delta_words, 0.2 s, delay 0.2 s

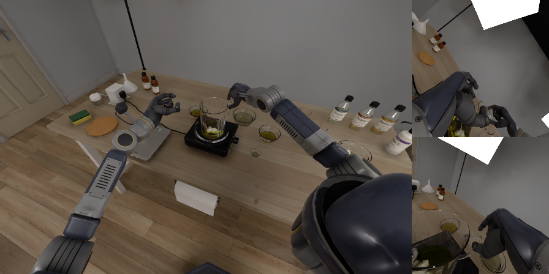R 106 422 619, -35 87 36, -7 -40 91, 18, tips 15 23 124, 15 68 125, 7 43 68, -10 41 60, -22 39 54. L -100 343 516, 92 -11 38, 38 -3 -92, 27, tips 16 -18 108, 16 -77 109, 6 -43 74, -10 -40 66, -21 -38 59. Camera 631, 0 72 69, 100 0 0

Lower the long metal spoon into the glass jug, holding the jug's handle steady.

R right 19 up 61 near 18 tipleft 1 open 14t500491501i500512501m500500505r500498504l501499506 L left 18 up 9 near 8 tipaway 0 open 5t500504500i500498500m500500500r500500500l501500499
